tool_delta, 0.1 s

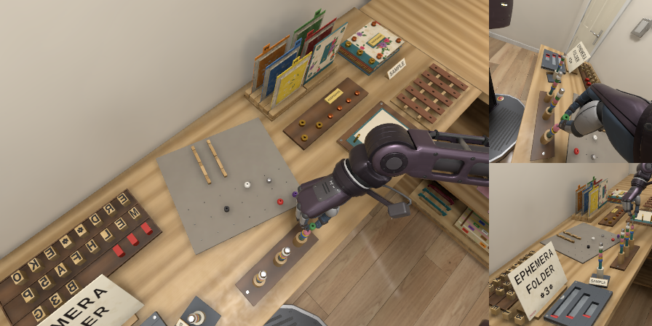R 142 574 150, 4 98 -20, -98 0 -21, 3, tips 14 27 105, 14 49 106, 5 37 58, -8 34 51, -18 33 46. Camera 737, 3 90 43, 100 -3 0

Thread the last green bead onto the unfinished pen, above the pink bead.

R497500508500500500497t501504499i501495499m500500500r500500500l500500500
